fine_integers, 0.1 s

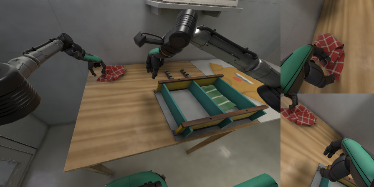R 529 -172 953, 1 0 -100, 100 -1 1, 35, tips 14 22 124, 24 72 125, 7 72 125, -10 41 66, -21 39 59. L 737 99 841, 0 0 -100, -49 87 0, 36, tips 15 -22 124, 24 -72 125, 6 -72 125, -10 -40 66, -21 -39 59. Base. Head -14 33. Camera 189 -21 1199, 66 -20 -72, -23 -97 6
52932,-17181,95319,22296,22034,143,3529,1441,2194,12403,2385,7230,12507,664,7216,12511,-984,4054,6588,-2106,3939,5915,73718,9936,84052,-7869,30396,-2,3595,1530,-2152,12445,2372,-7245,12523,628,-7250,12539,-987,-3974,6641,-2100,-3948,5946,0,0,0,-2405,5801

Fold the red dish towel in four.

52953,-17191,95349,22298,22033,143,3555,1456,2209,12405,2380,7150,12503,661,7223,12507,-987,4059,6605,-2161,3957,5893,73751,9930,84098,-7872,30388,-4,3610,1543,-2159,12447,2369,-7249,12521,625,-7254,12535,-989,-3978,6656,-2072,-3950,5946,10,-4,0,-2378,5796
